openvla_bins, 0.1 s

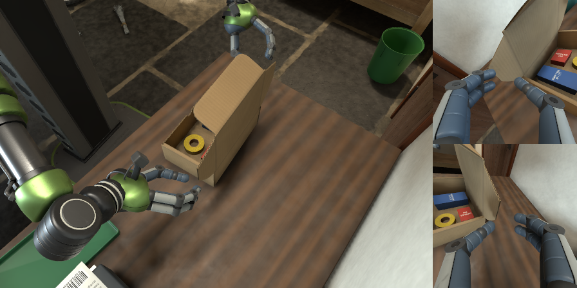R -58 84 622, 84 1 55, 46 54 -71, 32, tips 0 -25 146, 12 24 146, -12 24 146. L 109 -218 791, 41 91 -8, -84 41 36, 31, tips 0 25 146, 12 -24 147, -12 -23 146. Base. Camera 745, 1 -52 -86

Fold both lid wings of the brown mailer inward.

128 128 128 128 128 128 64 128 128 128 128 128 128 128 128 128 137 128 130 129 124 140 63 128 128 128 128 128 128 128 128 128 128 128 128
